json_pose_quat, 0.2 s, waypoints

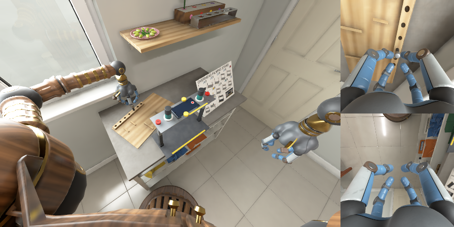R 426 -408 250, 0 0 -100, 100 2 0, 38, tips 0 -29 179, 28 0 179, 0 29 178, -28 0 179. L 671 439 122, -1 -1 -100, -56 83 0, 34, tips 0 27 179, 27 0 179, 0 -27 179, -27 0 179. Base. Camera 109 16 807, 60 13 -79, 21 -98 0
{"right": {"position": [0.426, -0.408, 0.250], "rotation": [0.001, 0.700, 0.714, 0.000], "gripper": 0.038, "thumb": [0.000, -0.029, 0.179], "index": [0.028, 0.000, 0.179], "middle": [0.000, 0.029, 0.178], "ring": [-0.028, 0.000, 0.179]}, "left": {"position": [0.671, 0.439, 0.122], "rotation": [0.005, 0.294, -0.956, 0.002], "gripper": 0.034, "thumb": [0.000, 0.027, 0.179], "index": [0.027, 0.000, 0.179], "middle": [0.000, -0.027, 0.179], "ring": [-0.027, 0.000, 0.179]}, "base": [0.000, 0.000, 0.000]}

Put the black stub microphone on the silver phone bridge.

{"right": {"position": [0.426, -0.409, 0.250], "index": [0.029, 0.000, 0.178], "middle": [0.000, 0.028, 0.178], "ring": [-0.028, 0.000, 0.178]}, "left": {"position": [0.672, 0.442, 0.114], "rotation": [0.000, 0.294, -0.956, -0.001], "index": [0.027, 0.001, 0.179], "middle": [0.000, -0.026, 0.179], "ring": [-0.026, 0.000, 0.179]}}
